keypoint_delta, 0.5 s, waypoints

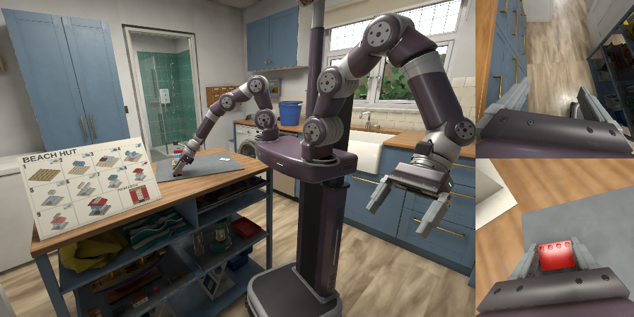R -367 432 1158, -62 76 -18, -26 1 96, 62. L 329 282 412, -60 74 -30, -41 3 91, 94. Base. Camera 464, -1 31 95, 100 4 0

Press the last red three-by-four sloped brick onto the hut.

R501467492484501530509501513 L500500500500500500500500500 B500500500
